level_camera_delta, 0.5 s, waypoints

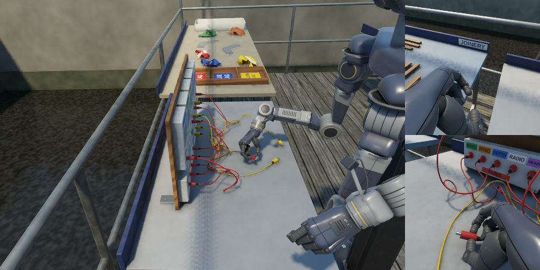R 195 776 1032, 14 84 -52, -95 -4 -32, 1, tips 18 34 106, 21 57 108, 6 44 68, -10 40 61, -21 40 55. L 209 567 465, -39 79 48, 80 3 60, 15, tips 17 -26 106, 17 -68 108, 7 -44 74, -10 -40 66, -22 -39 60. Base. Camera 809, -2 53 85, 100 3 0

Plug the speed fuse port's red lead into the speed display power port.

R431397498500534500499t500507497i499492496m500500495r500501496l500501497 L500500500500500500501t500500500m500500500r500500500l500500500 B500500500
